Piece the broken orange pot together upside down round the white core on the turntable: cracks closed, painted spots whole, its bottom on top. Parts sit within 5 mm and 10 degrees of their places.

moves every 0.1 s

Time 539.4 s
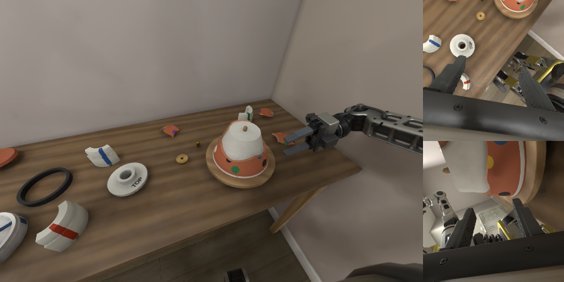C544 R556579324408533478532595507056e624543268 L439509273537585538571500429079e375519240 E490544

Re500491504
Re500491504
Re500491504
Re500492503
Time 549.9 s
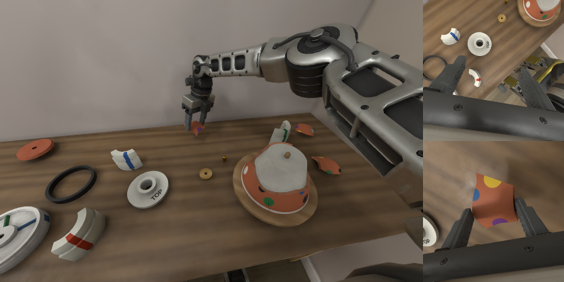C544 R484590361478597494566519572063e544519313 L439509273537585538571500429079e375519239 E490544

R498469497500497509500
R496457495500496513500
R494451493501494515500
R491452492501493516500
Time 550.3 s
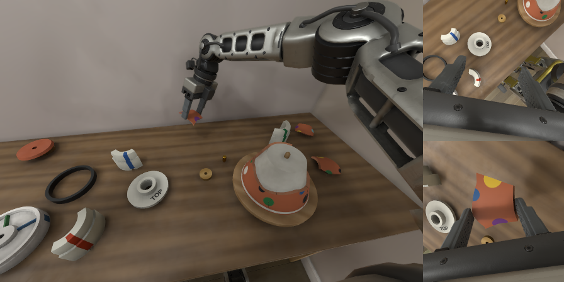C544 R483573359462592493557529577063e554512312 L439509273537585538571500429079e375519239 E490544

R489456491501494517500
R488463489502494517500
R488469488502493516500
R488478490502494514500
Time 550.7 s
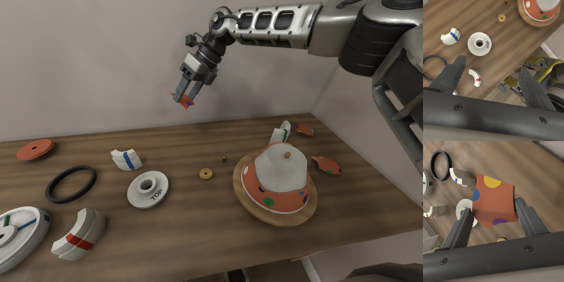C544 R478556355442581491541539582063e563509311 L439509273537585538571500429079e375519239 E490544

R490487492504493511500
R494495495515481508500
R498499499527468507500
R500500500533462506500e502508502
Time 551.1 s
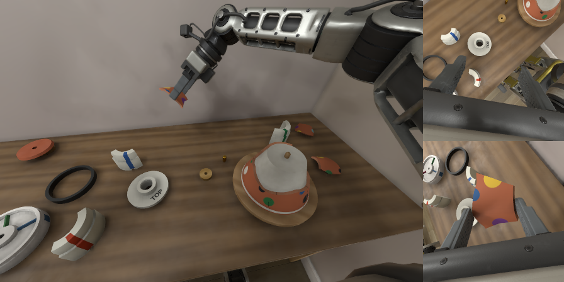C544 R475553352434574489510523597063e566513312 L439509273537585538571500429079e375519239 E490544

R501500500535462505500
R500500500535461505500
R500500500534461505500
R500500500534461506500
